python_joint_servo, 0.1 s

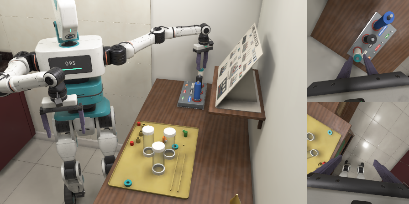R joints 95 7 -74 69 -91 107 -117, 508 -15 252, 0 0 -100, 0 -100 0, 128. L joints 80 129 -87 39 97 -92 -69, -149 793 177, 0 0 -100, 37 -93 0, 42. Torso joints 387. Base. Camera 1506 192 985, -84 14 -53, 17 99 -1
right.servo_j([1.658, 0.126, -1.298, 1.210, -1.590, 1.866, -2.047])
right.gripper.move(0.128)
left.servo_j([1.402, 2.258, -1.518, 0.680, 1.697, -1.606, -1.196])
left.gripper.move(0.042)
torso.move(0.387)
base.move(0.000, 0.000, 0.000)

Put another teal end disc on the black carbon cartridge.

right.servo_j([1.657, 0.125, -1.299, 1.210, -1.591, 1.865, -2.048])
left.servo_j([1.348, 2.300, -1.470, 0.835, 1.724, -1.622, -0.994])
